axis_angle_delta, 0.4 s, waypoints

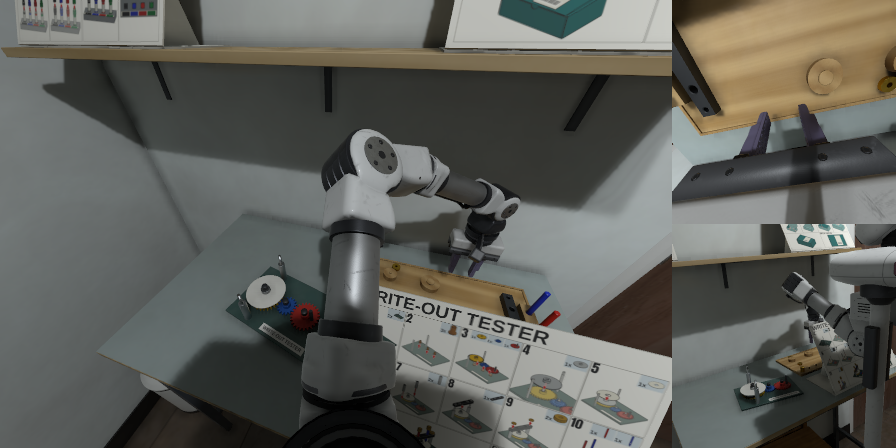R 729 -255 975, 0 0 -100, 13 99 0, 40. Base. Camera 254 16 1474, 77 14 -63, 17 -98 0

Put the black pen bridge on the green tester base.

position: -3.6 -12.6 -1.1; rotation: 0.17 -0.98 0.00 0.5
base: 0.0 0.0 0.0
